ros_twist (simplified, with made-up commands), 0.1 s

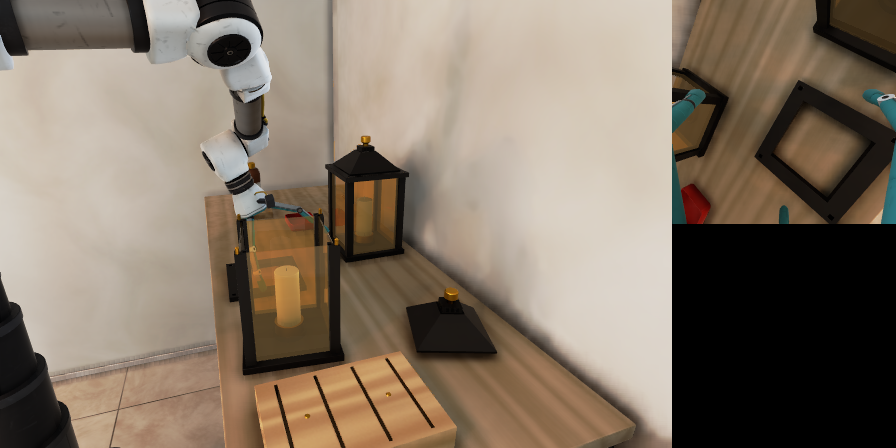R 564 87 827, 39 -7 -92, -90 15 -40, 175, tips 0 -124 183, 107 62 182, -107 62 183. Camera 295 -761 1250, 41 84 -35, 90 -44 -1

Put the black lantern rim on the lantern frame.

twist: {linear: {x: 0.004, y: -0.002, z: -0.052}, angular: {x: 0.01, y: 0.07, z: 0.00}}
gripper: {position: 0.175}
thumb: {thumb_x: 0.000, thumb_y: 0.016, thumb_z: 0.008}
index: {index_x: -0.017, index_y: -0.006, index_z: 0.006}
middle: {middle_x: 0.012, middle_y: -0.005, middle_z: 0.006}
